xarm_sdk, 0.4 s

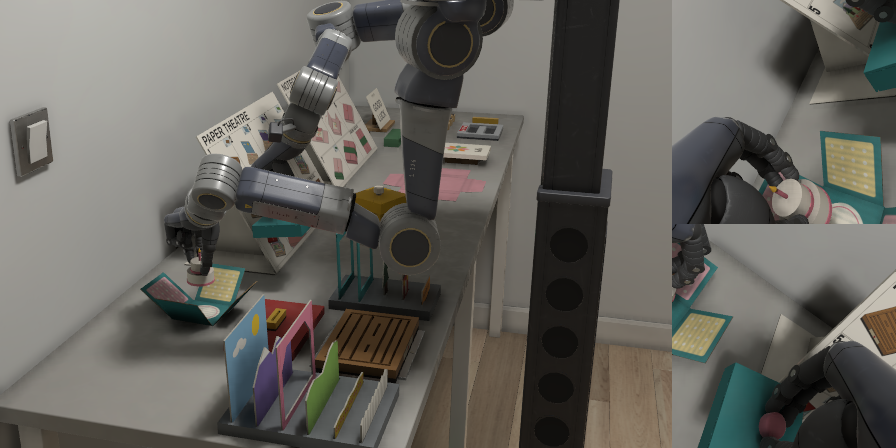R 396 36 151, -19 -7 -98, 97 -18 -18, 15, tips 15 27 125, 24 58 126, 7 55 126, -10 41 60, -21 40 54. L 485 193 99, 12 -13 -98, -70 69 -18, 27, tips 15 -25 125, 24 -66 125, 6 -67 125, -10 -41 61, -21 -40 55. Base. Camera -156 1465 683, 28 -90 -35, -95 -30 0
right.set_servo_cartesian([395.5, 36.1, 150.7, -169.7, 5.7, 80.7])
right.set_gripper_position(130)
right.move_thumb(15.2, 26.7, 124.5)
right.move_index(23.8, 57.8, 125.9)
right.move_middle(6.9, 54.9, 125.6)
right.move_ring(-9.5, 41.0, 59.9)
right.move_little(-21.4, 40.1, 53.8)
left.set_servo_cartesian([485.0, 192.9, 98.8, -169.9, -0.2, -134.8])
left.set_gripper_position(237)
left.move_thumb(15.0, -24.8, 124.6)
left.move_index(23.9, -66.1, 125.5)
left.move_middle(6.0, -67.1, 124.9)
left.move_ring(-9.6, -40.8, 60.6)
left.move_little(-21.3, -40.2, 54.7)
base.move(0.0, 0.0, 0.0)

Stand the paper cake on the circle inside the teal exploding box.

right.set_servo_cartesian([395.5, 36.1, 150.8, -169.7, 5.7, 80.7])
right.set_gripper_position(2)
right.move_thumb(16.0, 33.5, 123.0)
right.move_index(23.0, 53.9, 124.7)
right.move_middle(6.8, 52.5, 124.5)
right.move_ring(-9.6, 41.1, 59.8)
right.move_little(-21.2, 40.1, 53.7)
left.set_servo_cartesian([484.1, 194.0, 46.4, -169.9, -0.2, -134.8])
left.set_gripper_position(104)
left.move_thumb(15.2, -30.2, 123.7)
left.move_index(23.8, -63.0, 124.9)
left.move_middle(6.0, -65.1, 124.3)
left.move_ring(-9.8, -40.2, 60.9)
left.move_little(-20.9, -39.9, 54.9)
